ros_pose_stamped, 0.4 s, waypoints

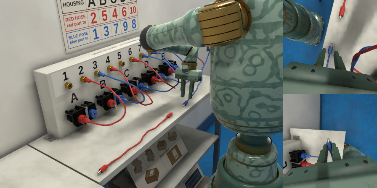R 374 -450 176, 12 -19 -98, -96 -27 -7, 15. L 328 -93 49, -1 20 -98, 100 3 0, 27. Base. Camera -204 913 554, 57 -72 -40, -80 -60 -6
right_pose: {position: {x: 0.3742, y: -0.4502, z: 0.1763}, orientation: {x: 0.791, y: -0.601, z: 0.105, w: 0.038}}
right_gripper: {position: 0.0154}
left_pose: {position: {x: 0.3283, y: -0.0930, z: 0.0492}, orientation: {x: -0.693, y: -0.714, z: -0.069, w: 0.074}}
left_gripper: {position: 0.0270}
base: {forward: 0.0000, left: 0.0000, turn_left: 0.000}

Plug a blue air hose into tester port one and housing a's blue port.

right_pose: {position: {x: 0.3742, y: -0.4502, z: 0.1764}, orientation: {x: 0.791, y: -0.602, z: 0.105, w: 0.038}}
right_gripper: {position: 0.0003}
left_pose: {position: {x: 0.3313, y: -0.0928, z: 0.0139}, orientation: {x: -0.690, y: -0.717, z: -0.069, w: 0.075}}
